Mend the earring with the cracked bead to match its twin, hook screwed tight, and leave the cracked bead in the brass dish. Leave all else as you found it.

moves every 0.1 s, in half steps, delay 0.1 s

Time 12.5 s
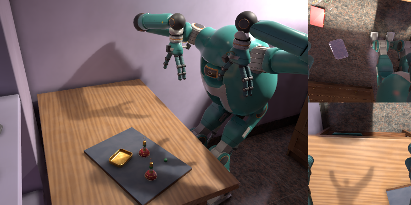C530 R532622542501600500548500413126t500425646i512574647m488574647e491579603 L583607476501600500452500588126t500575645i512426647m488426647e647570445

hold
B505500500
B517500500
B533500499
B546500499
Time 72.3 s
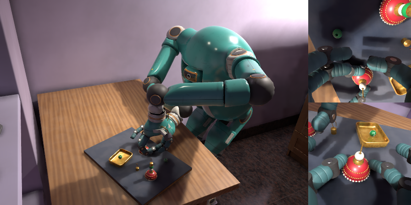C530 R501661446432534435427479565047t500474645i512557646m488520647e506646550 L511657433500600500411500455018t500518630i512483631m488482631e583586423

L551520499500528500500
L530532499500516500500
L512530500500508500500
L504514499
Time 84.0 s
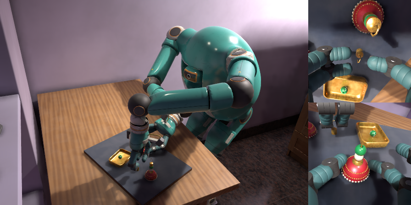C530 R501661446432534435427479565047t500474646i512557646m488519646e506646550 L496660420500600501463501407018t500518630i512482631m488484630e570590426

L500512500
L500512500
L500510500
L500510500
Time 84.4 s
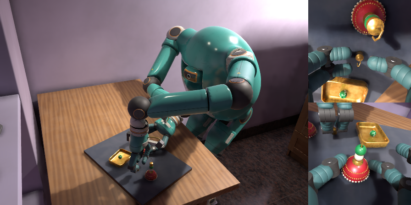C530 R501661446432534435427479565047t500474646i512557646m488519646e506646550 L496662420500600501463501407018t500518630i512482631m488484630e569592426

L500510500
L500512498
L500512500
L500512500
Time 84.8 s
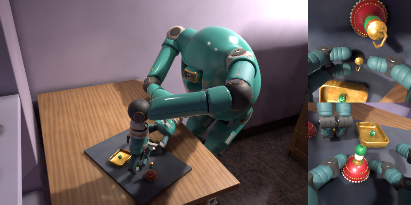C530 R501661446432534435427479565047t500474646i512557646m488519646e506646550 L496664420500600501463501407018t500518630i512482631m488484630e569593426

L500510500498500500500
L500510500
L500510500
L498508500
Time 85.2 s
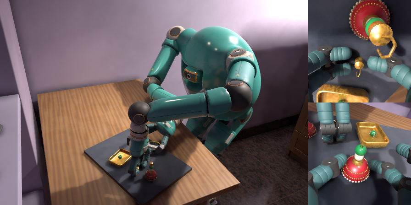C530 R501661446432534435427479565047t500474646i512557646m488519646e506646550 L496667420500600500463500407018t500518630i512482631m488484630e569593426

L498504500
L500500500
hold
hold
R500500500
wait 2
Lt500494500i500504500m500504501
Li500505500
Lt500494500i500505500m500505500
